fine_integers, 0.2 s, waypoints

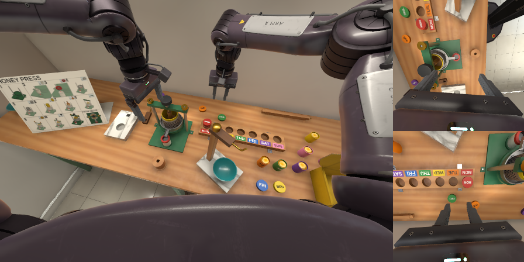R 597 -132 222, 0 0 -100, 21 98 0, 39. L 455 143 316, 0 0 -100, -89 46 0, 100. Base. Camera 127 -3 657, 54 -2 -84, -4 -100 0
59681,-13154,22236,3302,31226,-49,3899,45546,14342,31607,-16345,26820,17,10018,0,0,0

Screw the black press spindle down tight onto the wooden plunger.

done
